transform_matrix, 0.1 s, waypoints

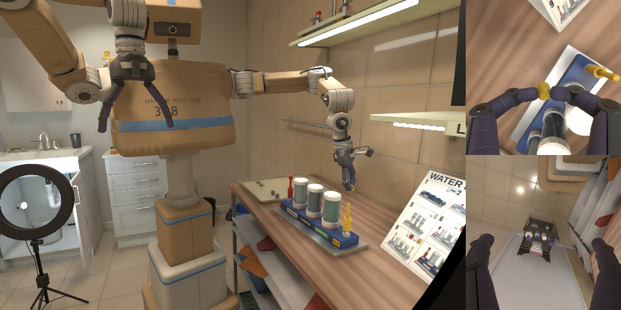R 293 -186 1235, 0 0 -100, 0 100 0, 126, tips 0 -74 146, 0 74 147. L 406 469 976, 16 18 -97, 41 -91 -10, 12, tips 0 16 129, 0 -13 130. Base. Camera 896 -298 1286, -84 50 -22, 52 85 -2
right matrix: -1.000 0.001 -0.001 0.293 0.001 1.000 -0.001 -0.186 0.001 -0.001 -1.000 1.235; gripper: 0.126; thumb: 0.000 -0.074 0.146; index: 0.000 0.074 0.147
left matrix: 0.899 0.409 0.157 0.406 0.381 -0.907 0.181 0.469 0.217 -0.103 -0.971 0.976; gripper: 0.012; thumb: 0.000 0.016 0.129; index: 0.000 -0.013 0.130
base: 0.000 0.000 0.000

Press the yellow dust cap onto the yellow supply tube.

right matrix: -1.000 0.001 -0.001 0.293 0.001 1.000 0.001 -0.187 0.001 0.001 -1.000 1.235
left matrix: 0.944 0.286 0.164 0.444 0.256 -0.950 0.181 0.435 0.208 -0.129 -0.970 0.986; gripper: 0.000; thumb: 0.000 0.010 0.126; index: 0.000 -0.004 0.125
